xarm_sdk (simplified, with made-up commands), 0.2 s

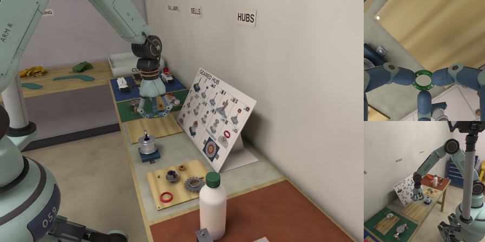R 304 334 89, 0 1 -100, 78 62 1, 24, tips 0 -21 133, 17 9 132, -17 10 133. Base. Camera 426 -438 490, -3 87 -48, 100 0 -6
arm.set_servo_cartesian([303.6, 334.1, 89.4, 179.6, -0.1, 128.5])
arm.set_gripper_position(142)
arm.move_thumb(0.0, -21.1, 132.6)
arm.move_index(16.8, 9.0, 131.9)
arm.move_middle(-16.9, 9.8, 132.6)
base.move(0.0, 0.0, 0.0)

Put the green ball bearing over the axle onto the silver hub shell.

arm.set_servo_cartesian([293.5, 280.9, 109.4, 180.3, -0.2, 133.5])
arm.set_gripper_position(54)
arm.move_thumb(0.0, -17.4, 130.8)
arm.move_index(12.5, 7.4, 129.8)
arm.move_middle(-12.1, 6.7, 129.9)
base.move(-0.2, 0.1, 0.0)
